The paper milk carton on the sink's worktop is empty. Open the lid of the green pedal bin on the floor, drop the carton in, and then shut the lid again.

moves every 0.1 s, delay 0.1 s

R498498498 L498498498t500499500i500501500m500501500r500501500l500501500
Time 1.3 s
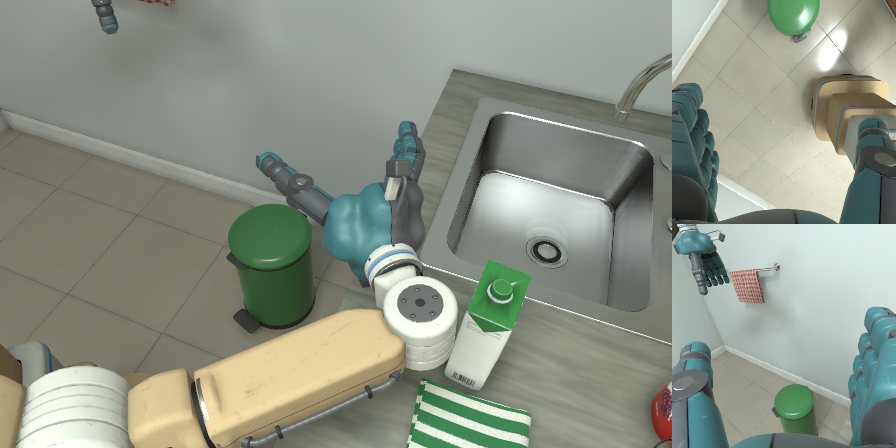C550 R498623377472508596595519526156t500404681i543593684m514593684r486593684l457593684e439617285 L389616484499600500537500407156t500597680i543407683m514407683r486407683l457407683e313581475

R502496494498501499500t500506500i500494500m500494500r500494500l500494500 L499501498498498500500t500494500i500506500m500506500r500506500l500506500
R507493487496503499500t500511500i500489500m500489500r500489500l500489500 L499505496495495499500t500488500i500512500m500512500r500512500l500512500
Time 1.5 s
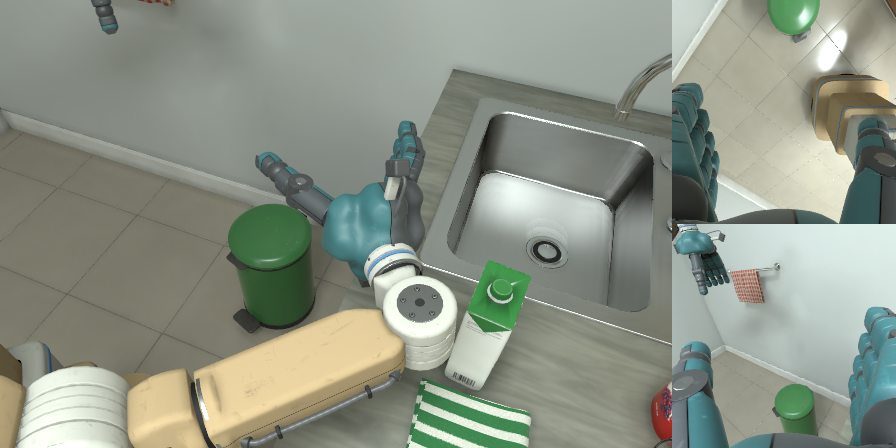C550 R499623377472509596595519526156t500405681i543592684m514592684r486592684l457592684e439617284 L389617484499600499538499407156t500595681i543409684m514409684r486409684l457409684e314582475

R512490479493505498500t500511500i500489500m500489500r500489500l500489500 L499508495492491499500t500488500i500512500m500512500r500512500l500512500
R515488473490506498500t500510499i500489500m500489500r500489500l500489500 L498511495489487499500t500490500i500511500m500511500r500511500l500511500
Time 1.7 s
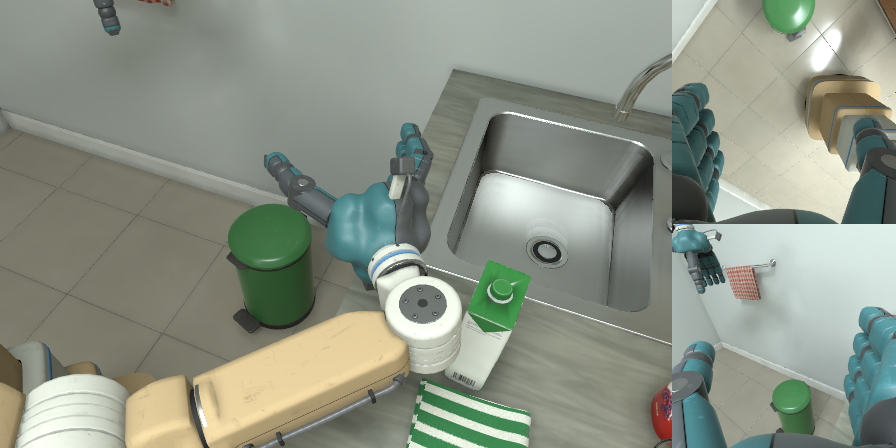C550 R502621373476514596596519521144t500413681i543583684m514583684r486583684l457583684e439616280 L389619483500600493544493410144t500587681i543417684m514417684r486417684l457417684e313582475

R517485471489507497500t500509499i500489500m500489500r500489500l500489500 L499512494488486499500t500490499i500511500m500511500r500511500l500511500
R517486471489508497500t500509499i500490499m500490499r500490499l500490499 L499513494488486500500t500490499i500511500m500511500r500511500l500511500
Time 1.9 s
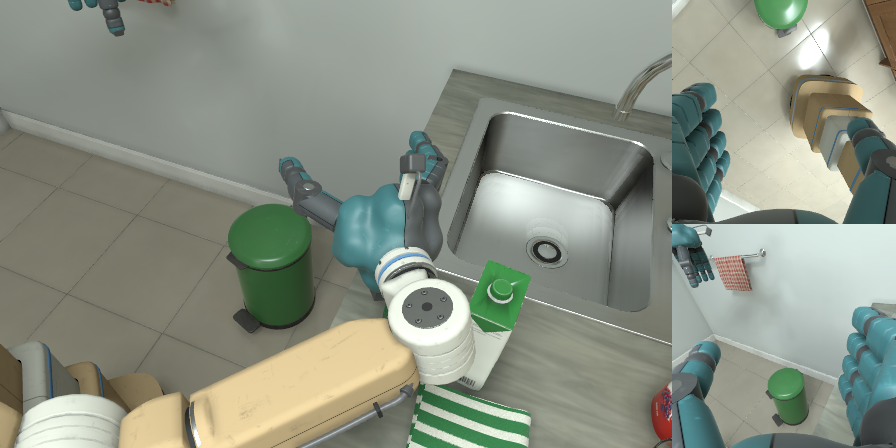C550 R507618365483525595597518513130t500419681i543575684m514575684r486575684l457575684e440615275 L389622482502598481555483418129t500580681i543425684m514425684r486425684l457425684e312583475

R517488471489508498500t500510499i500490499m500490499r500490499l500490499 L500512494487486500500t500490500i500511500m500511500r500511500l500511500
R516489471489507498500t500510500i500489500m500489500r500489500l500489500 L501511494487486500500t500489500i500511500m500511500r500511500l500511500
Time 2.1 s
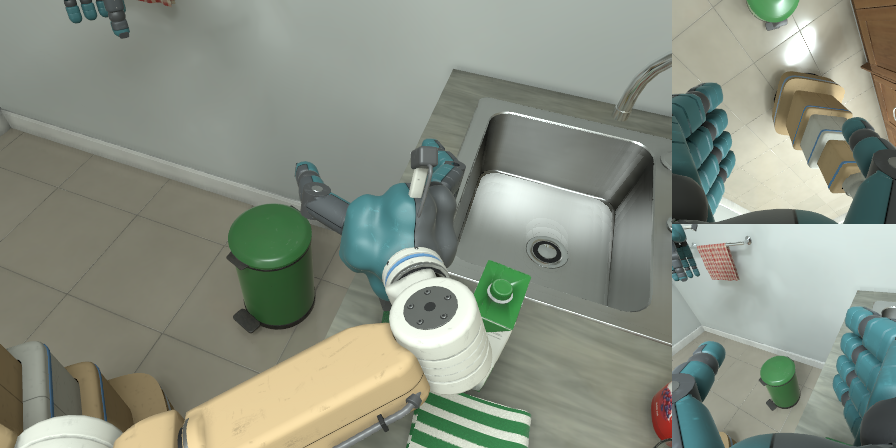C550 R511616359489533594598518505118t500425681i543569683m514569683r486569683l457569683e441613271 L390625481504596472564476427117t500575681i543432684m514432684r486432684l457432684e311585474

R515489472489508498500t500511500i500495500m500495500r500495500l500495500 L501511494488485500500t500489500i500511500m500511500r500511500l500511500
R515490472490508498500t500505500i500495500m500495500r500495500l500495500 L501512494488485500500t500489500i500510500m500510500r500510500l500510500
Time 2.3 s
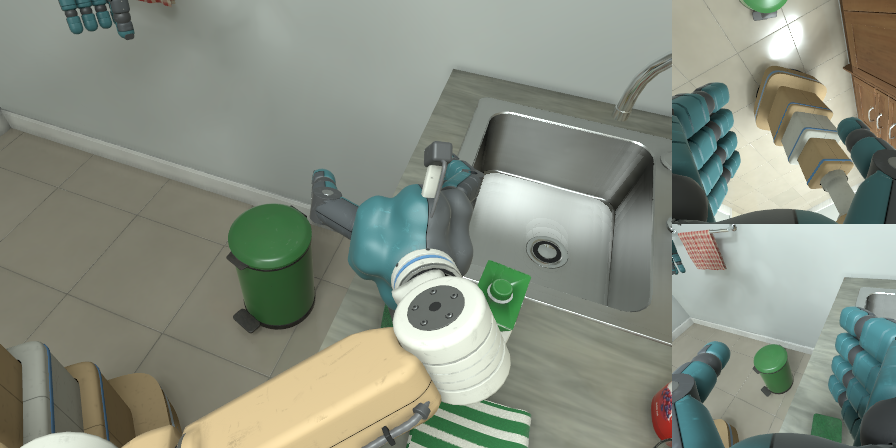C550 R513615355493539592599517500110t500429681i543565684m514565684r486565684l457565684e442611267 L390627480507594466570471434107t500570681i543437684m514437684r486437684l457437684e311587474

R515493472490508498500t500504500i500497500m500497500r500497500l500497500 L500512494488486500500t500490500i500504500m500504500r500504500l500504500
R515496473490508497500t500504500i500497500m500497500r500497500l500497500 L501512494487486500500t500501500i500499500m500499500r500499500l500499500
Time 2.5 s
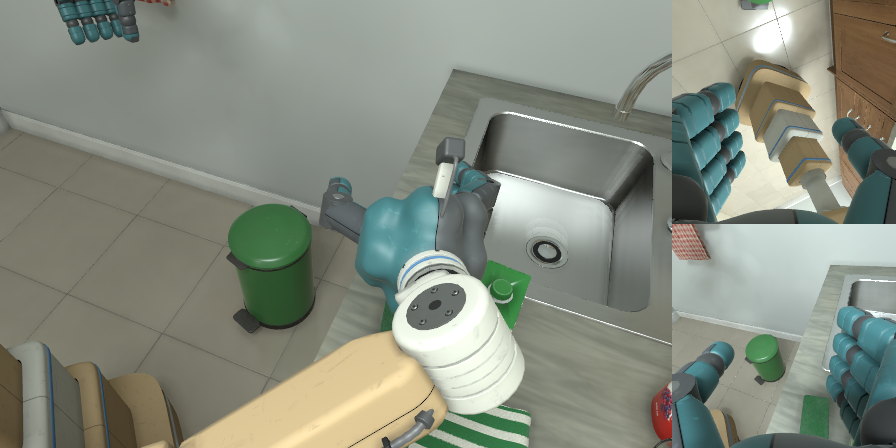C550 R517614349499546589598516493106t500431681i543563683m514563683r486563683l457563683e443609263 L391630478510590458576466445097t500565681i543442684m514442684r486442684l457442684e310588473

R516499474490509498500t500501500i500499500m500499500r500499500l500499500 L502512494487486500500t500494500i500503500m500503500r500503500l500503500
R517503474489509498500t500507500i500497500m500497500r500497500l500497500 L502513494487486500500t500498500i500502500m500502500r500502500l500502500
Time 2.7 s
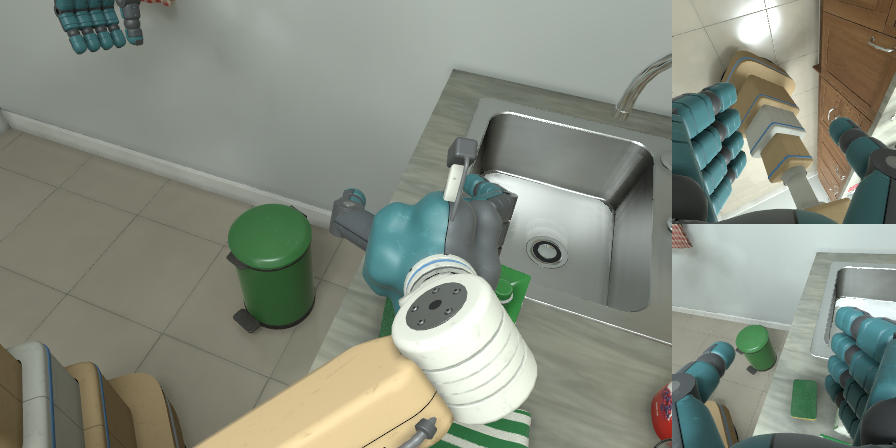C550 R522614342507555583598513483104t500433681i543562684m514562684r486562684l457562684e443608261 L392634477516584449583460461096t500563681i543442684m514442684r486442684l457442684e309591472

R517508476490509498500t500502500i500499500m500499500r500499500l500499500 L502513493488486500500t500496500
R518512476490509498500t500505500i500498500m500498500r500498500l500498500 L501513493488486500500
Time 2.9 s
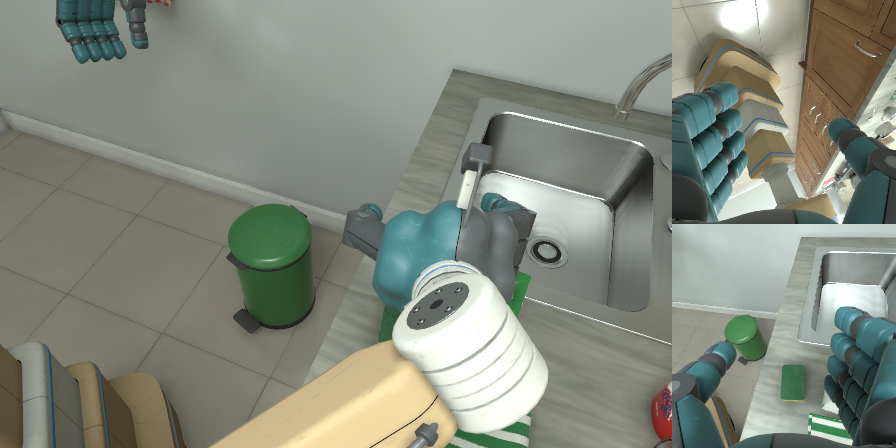C550 R525616338512559580597510478100t500435681i543561683m514561683r486561683l457561683e443606259 L392636476520581445586458470094t500562681i543443684m514443684r486443684l457443684e307593472

R519518476490510499500t500501500i500501500m500501500r500501500l500501500 L501514493487486500500t500489500i500505500m500505500r500505500l500505500
R519521478490510499500 L502514493487486501500t500499500i500501500m500501500r500501500l500501500
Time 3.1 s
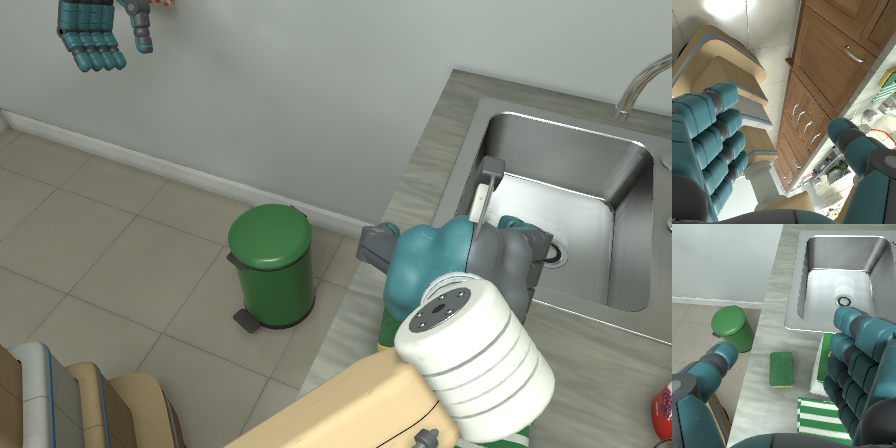C550 R530621332519566572594507468099t500436681i543561684m514561684r486561684l457561684e443606259 L393641474528574438589456487087t500558681i543445684m514445684r486445684l457445684e305595471

R519525480490510499500t500499500 L502515493488486501500t500495500i500502500m500502500r500502500l500502500
R519526482491509499500 L502515494488486500500t500502500i500498500m500498500r500498500l500498500
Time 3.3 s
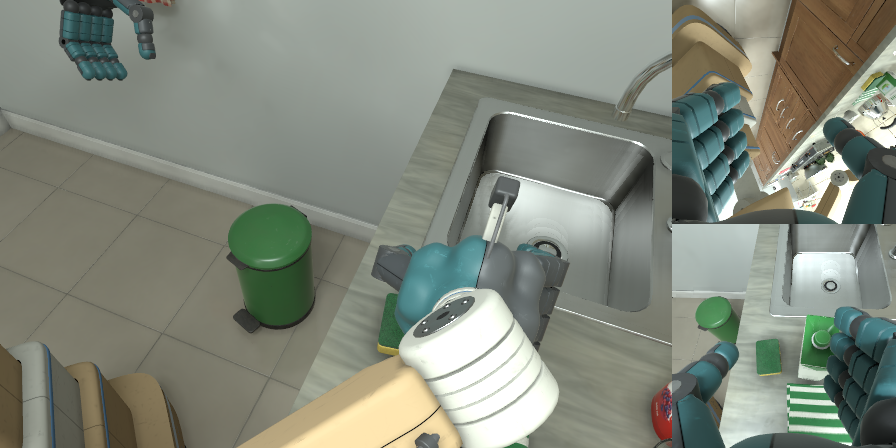C550 R533625328523570567593505463100t500436681i543561684m514561684r486561684l457561684e443606259 L394643473532570436590456497087t500558681i543445684m514445684r486445684l457445684e304598469

R516525483492508499500 L502515494487486500500
R513522485493507499500 L502515494487486500500
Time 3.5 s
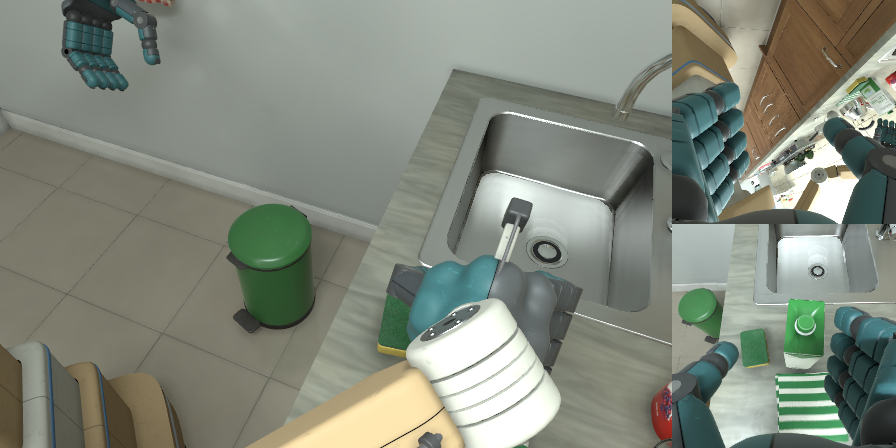C550 R538632324528575560590502456100t500436681i543562684m514562684r486562684l457562684e443607260 L395648472540561432589457514088t500558681i543444684m514444684r486444684l457444684e302601468

R509514489495506499500 L501510494491489500500
R503505495 L499504497
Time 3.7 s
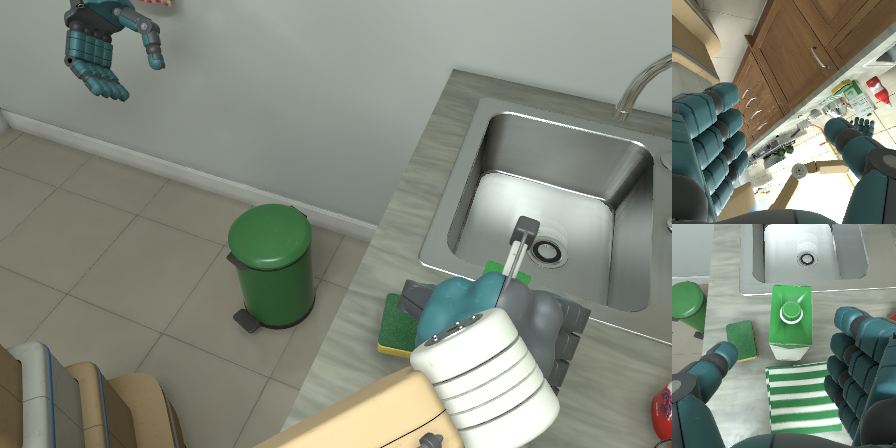C550 R540635322530576558588500453100t500436681i543562684m514562684r486562684l457562684e443608261 L395650471545558432588458522089t500559681i543444684m514444684r486444684l457444684e300603466

hold
hold
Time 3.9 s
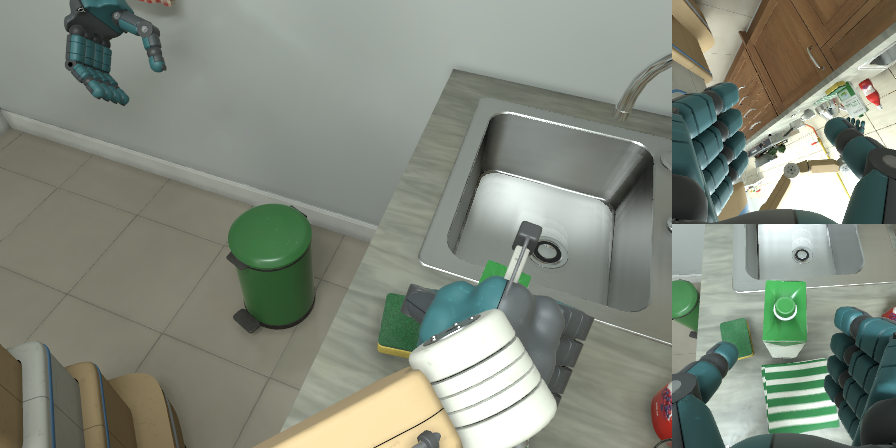C550 R540635322531576557588500453100t500436681i543562684m514562684r486562684l457562684e443608261 L395650471545558432588458523089t500559681i543444684m514444684r486444684l457444684e300603466

hold
L499498498500500500500
hold
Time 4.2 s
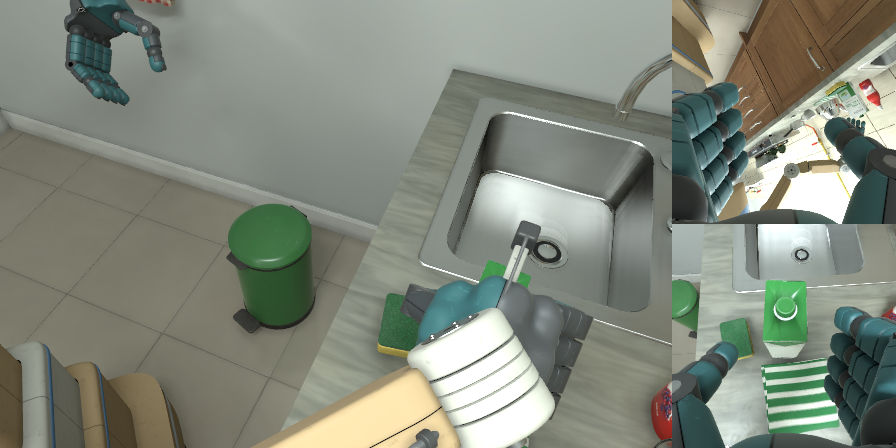C550 R540635322531576557588500453100t500436681i543562684m514562684r486562684l457562684e443608261 L395650471545557432588458523089t500559681i543444684m514444684r486444684l457444684e300603466

R498498497
R498497497
hold
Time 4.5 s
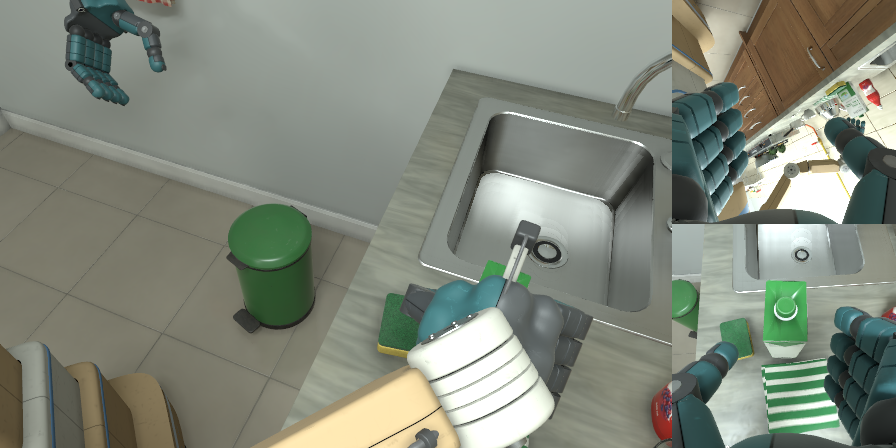C550 R540635322531576557588500453100t500436681i543562684m514562684r486562684l457562684e443608261 L395650471545557432588458523089t500559681i543444684m514444684r486444684l457444684e300603466

hold
hold
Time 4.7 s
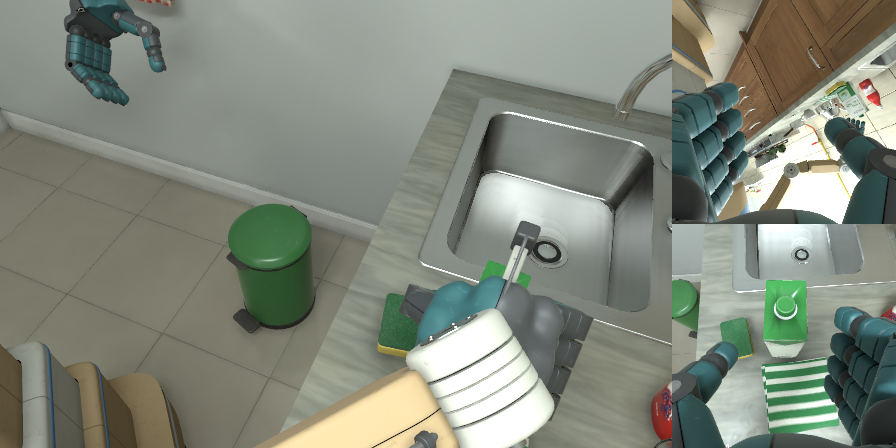C550 R540635322531576557588500453100t500436681i543562684m514562684r486562684l457562684e443608261 L395650471545557432588458523089t500559681i543444684m514444684r486444684l457444684e300603466

R506512509t500504500i500495500m500495500r500495500l500495500
R512525518
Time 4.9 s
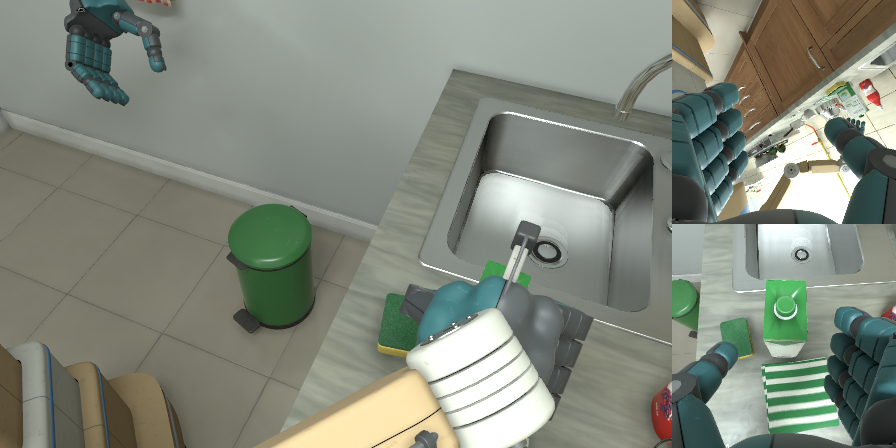C550 R541637323531576557588500453099t500436681i543561684m514561684r486561684l457561684e443608263 L395650471545558432588458523089t500559681i543444684m514444684r486444684l457444684e300603466

R515532524t500504500i500495500m500495500r500495500l500495500
R514531524500501500500t500504500i500495500m500495500r500495500l500495500
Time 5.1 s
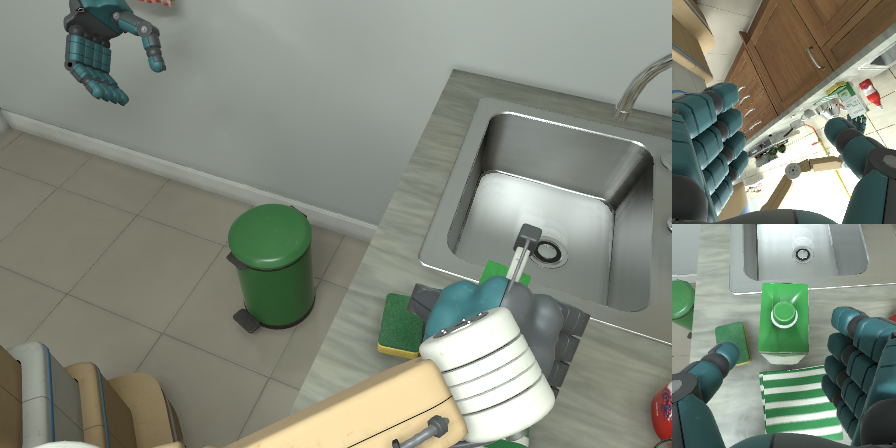C550 R545646330530576557588501453092t500439681i543557684m514557684r486557684l457557684e445607269 L395650471545558432588458523089t500559681i543444684m514444684r486444684l457444684e300604466

R510526520t500504500i500495500m500495500r500495500l500495500
R507519514t500504500i500495500m500495500r500495500l500495500
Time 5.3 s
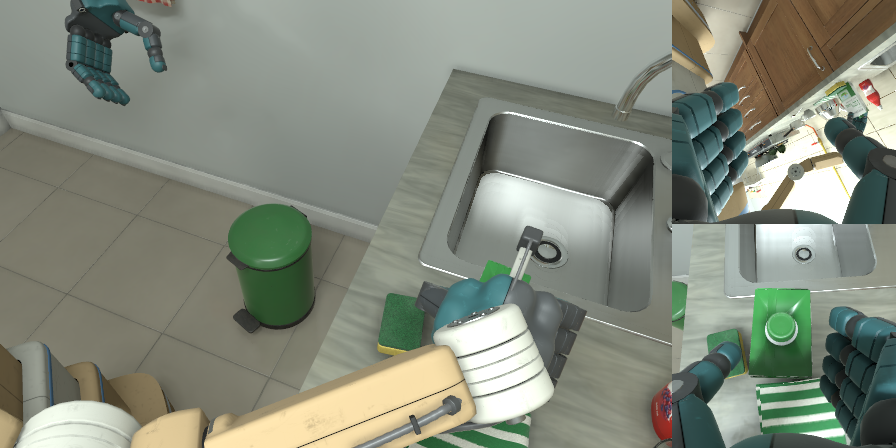C550 R547651334530577557588501453088t500440681i543554684m514554684r486554684l457554684e446605275 L395650471545558432588459523089t500559681i543444684m514444684r486444684l457444684e300603466

R504511507t500504500i500495500m500495500r500495500l500495500
R501506504t500505500i500495500m500495500r500495500l500495500
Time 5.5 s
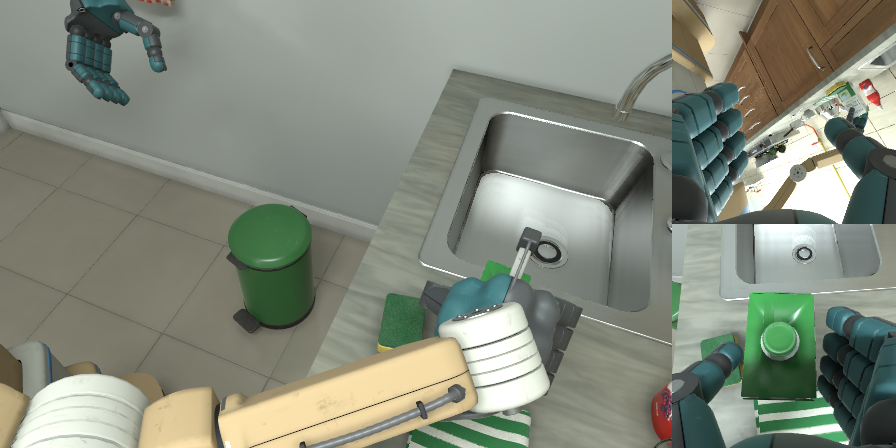C550 R548654336530577557588501453084t500442681i543552684m514552684r486552684l457552684e447603278 L395650471545558432588458523089t500559681i543444684m514444684r486444684l457444684e299603466

Ri500495500m500495500r500495500l500495500
Rt500505500i500495500m500495500r500495500l500495500
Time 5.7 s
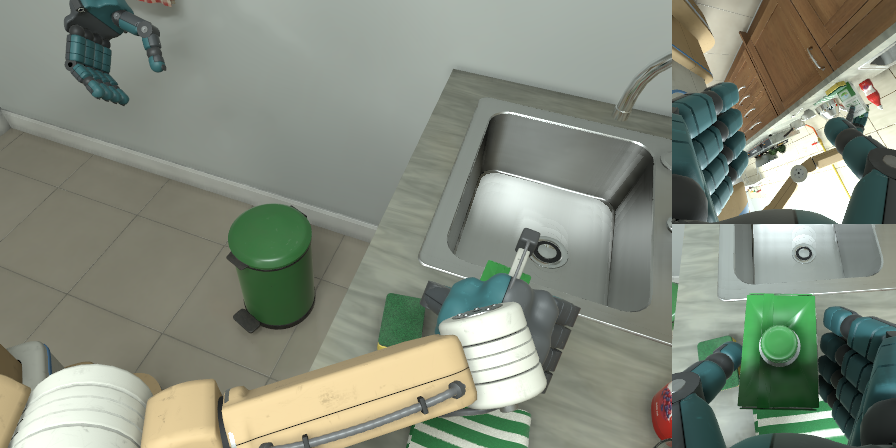C550 R549654336530576557588500453079t500444681i543549684m514549684r486549684l457549684e447603279 L395650471545558432588458523089t500559681i543444684m514444684r486444684l457444684e299603466

Rt500505500i500495500m500495500r500495500l500495500
Rt500505500i500495500m500495500r500495500l500495500
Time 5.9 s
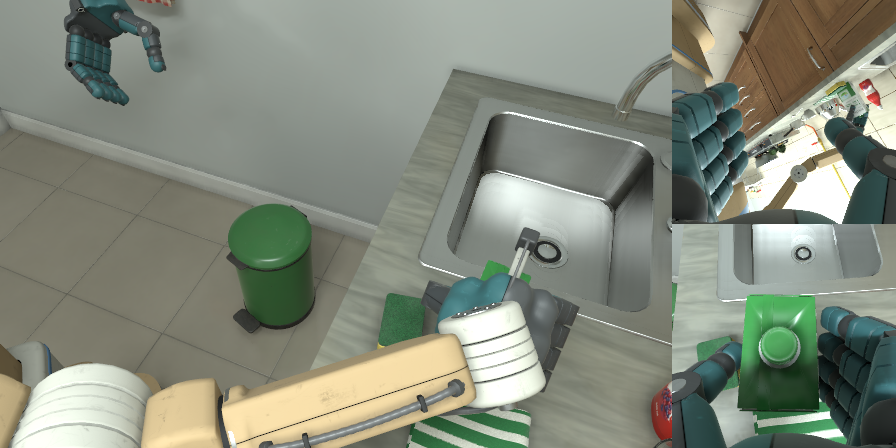C550 R549654336530577557588500453074t500446681i543546684m514546684r486546684l457546684e447603279 L395650471545557432588458523089t500559681i543444684m514444684r486444684l457444684e299603466

Rt500505500i500495500m500495500r500495500l500495500
R498498499t500505500i500495500m500495500r500495500l500495500
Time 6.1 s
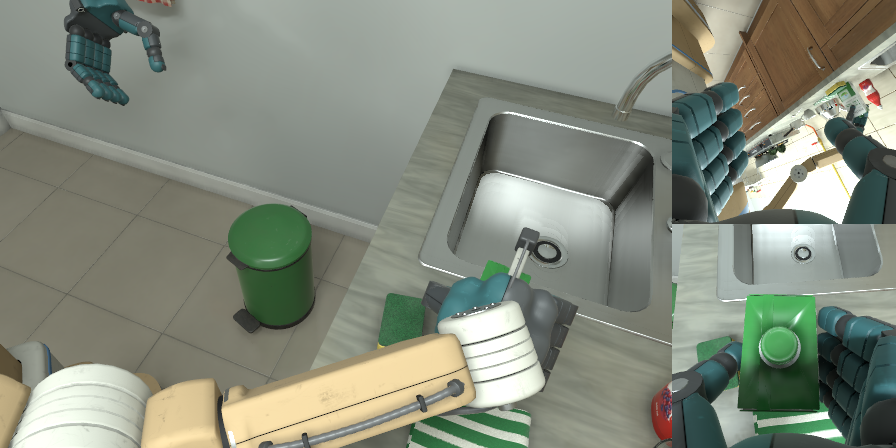C550 R549654336530577557588500452069t500449681i543543684m514543684r486543684l457543684e447603279 L395650471545557432588458523089t500559681i543444684m514444684r486444684l457444684e299603466

Rt500505500i500495500m500495500r500495500l500495500
Rt500505500i500495500m500495500r500495500l500495500
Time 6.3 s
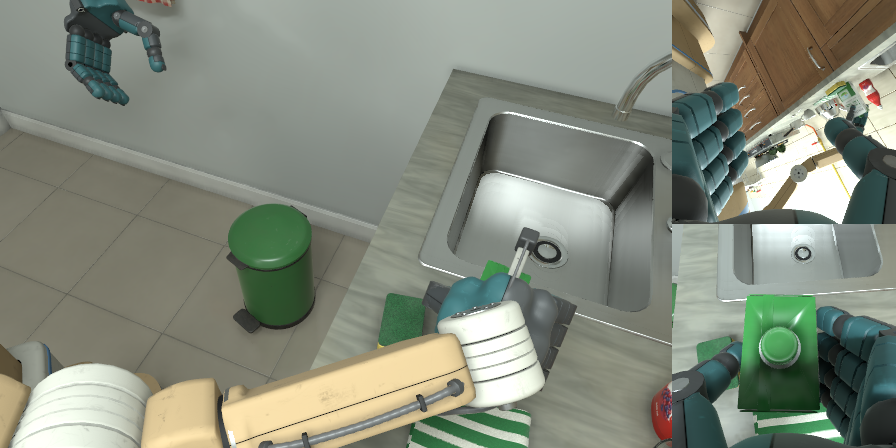C550 R549654336530577557588500452062t500452681i543540684m514540684r486540684l457540684e447603279 L395650471545557432588458523089t500559681i543444684m514444684r486444684l457444684e300603466

Rt500505500i500495500m500495500r500495500l500495500
Rt500505500i500495500m500495500r500495500l500495500
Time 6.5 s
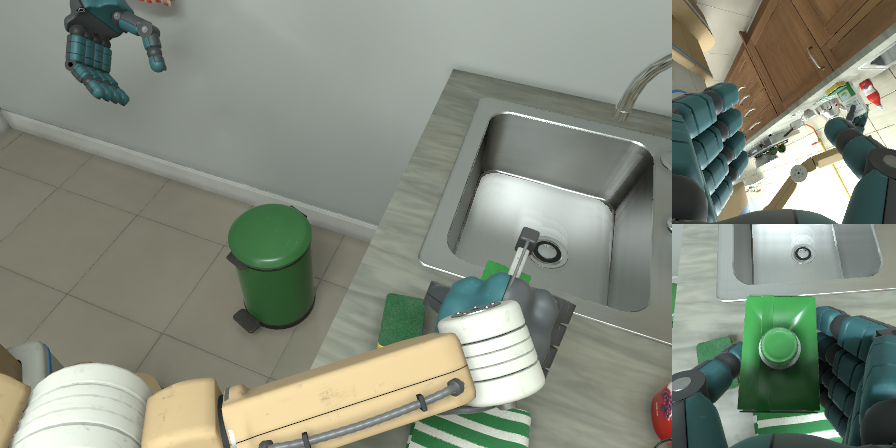C550 R549654336530577557588500452058t500453681i543537684m514537684r486537684l457537684e447603279 L395650471545557432588458523089t500559681i543444684m514444684r486444684l457444684e300603466

Rt500500499i500495500m500495500r500499500l500495500
Ri500494500m500500499l500499500
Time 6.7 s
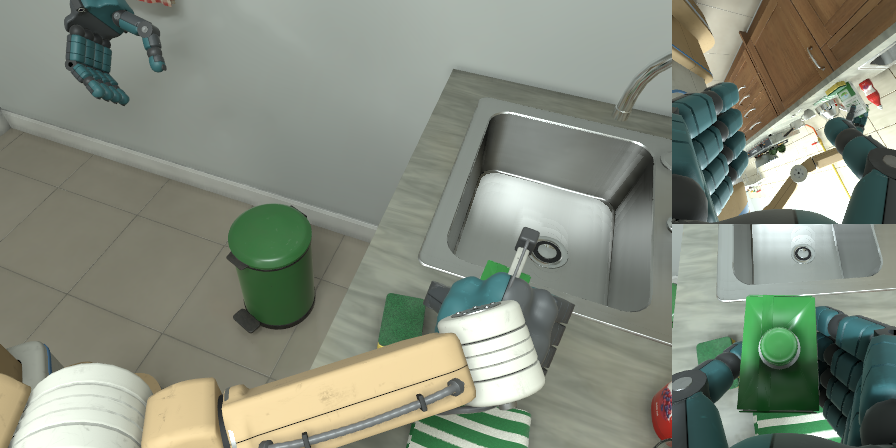C550 R549654336530577557588500452057t500453681i543536684m514536684r486536684l457536684e447603279 L395650471545557432588458523089t500559681i543444684m514444684r486444684l457444684e300603466

Rm500501500
Ri500494500
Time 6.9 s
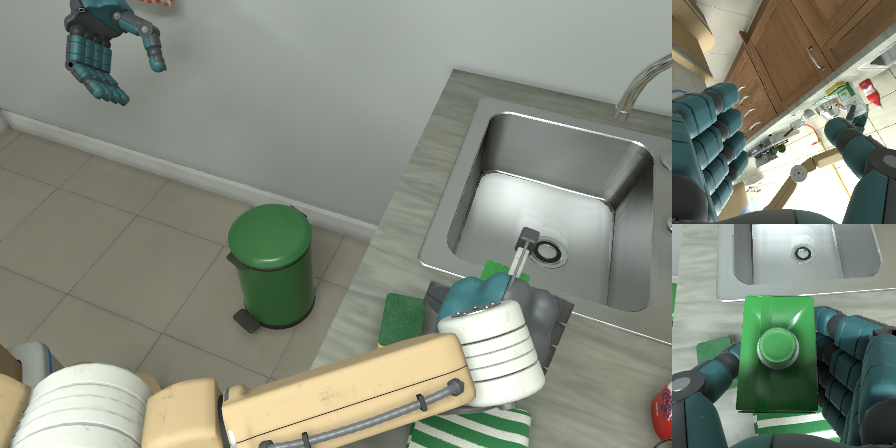C550 R549654336530577557588500452058t500452680i543536684m514536684r486536684l457536684e447603279 L395650471545557432588458523089t500559681i543444684m514444684r486444684l457444684e300603466

Rt500500501
hold
hold
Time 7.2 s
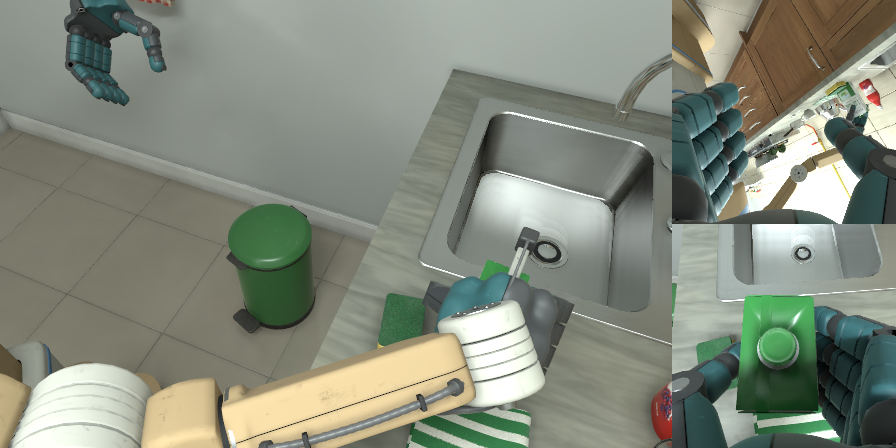C550 R549654336530577557588500452058t500451680i543536684m514536684r486536684l457536684e447603279 L395650471545557432588458523089t500559681i543444684m514444684r486444684l457444684e300603466

R497498498
Ri500499500m500499500r500499500l500499500
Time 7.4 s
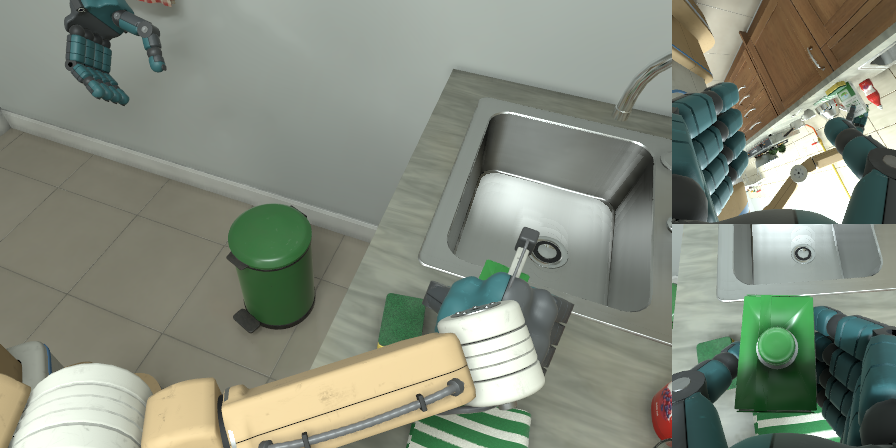C550 R549654337530577557588500452059t500451681i543535684m514535684r486535684l457535684e447603279 L395650471545557432588458523089t500559681i543444684m514444684r486444684l457444684e300603466

R498498498t500505499i500497499m500497499r500497499l500497499
Rt500509498i500496499m500496499r500496499l500496499
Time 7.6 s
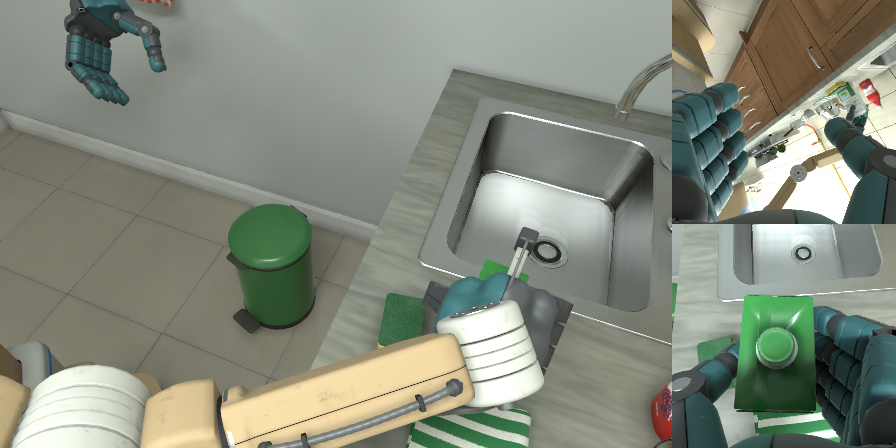C550 R548654336530577557588500452057t500452681i543535684m514535684r486535684l457535684e447604279 L395650471545557432588458523089t500559681i543444684m514444684r486444684l457444684e300603466

Rt500512498i500495499m500495499r500495499l500495499
R497490499 L500500498499498500500t500496500i500505500m500505500r500505500l500505500
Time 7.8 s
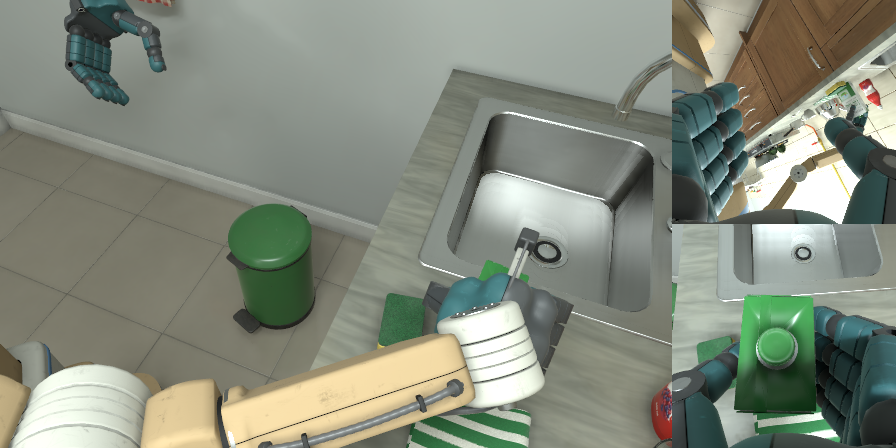C550 R548654336530577557588500452055t500453680i543534683m514534683r486534683l457534683e447603279 L395650471545557432588459524089t500559681i543444684m514444684r486444684l457444684e300603466

R495477499500500499500t500511498i500494499m500494499r500494499l500494499 L501503496496495499500t500490500i500511500m500511500r500511500l500511500
R491464499502501501500 L501507494492492499500t500489500i500511500m500511500r500511500l500511500
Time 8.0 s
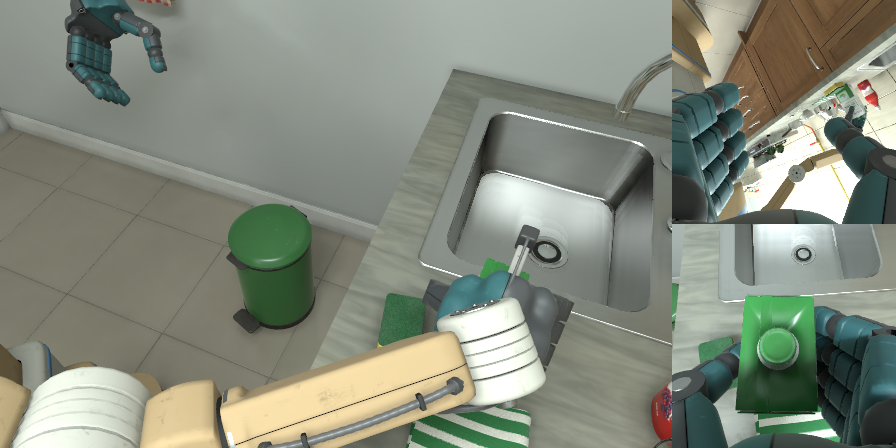C550 R548649337531576557588500452055t500453680i543534683m514534683r486534683l457534683e447604278 L396651471549554432586459529078t500554681i543450684m514450684r486450684l457450684e299604465

R486456499504504505500 L501510494489489500500t500489500i500512500m500512500r500512500l500512500
R482459499507507509500 L502512494488487500500t500490500i500505500m500505500r500505500l500505500
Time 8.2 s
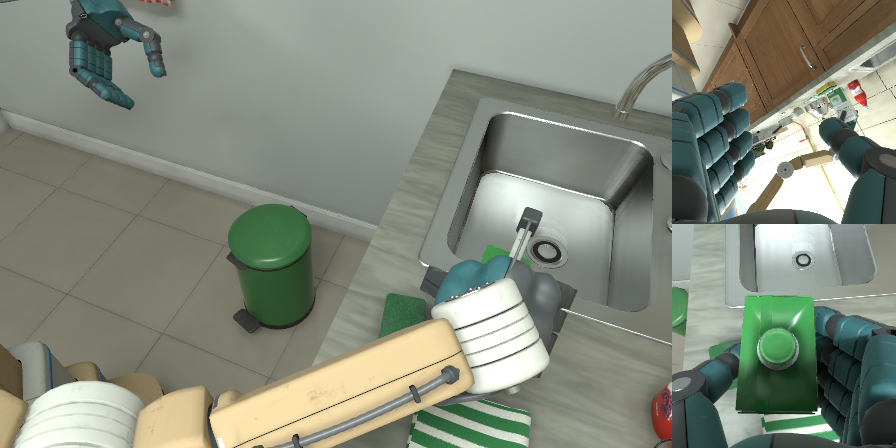C550 R545641337530576558586503450055t500453680i543534683m514534683r486534683l457534683e446605275 L396653470553550431585462537069t500550681i543455684m514455684r486455684l457455684e297607464

R480468500509508512500 L503512494487486500500t500495499i500506499m500506499r500506499l500506499
R479480500509509514500 L502512495487486501500t500495499
